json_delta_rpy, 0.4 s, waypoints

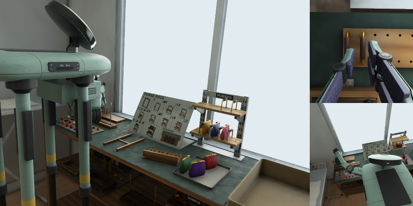R 751 505 903, 34 0 -94, 0 -100 0, 21. Base. Camera -484 -941 1354, 78 58 -23, 61 -79 6

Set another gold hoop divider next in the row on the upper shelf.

{"arm": {"position": {"x": 8.6, "y": -3.0, "z": -55.9}, "rotation": {"roll": 0.0, "pitch": 0.0, "yaw": -0.5}}, "base": {"forward": -0.1, "left": -0.2, "turn_left": 0.0}}
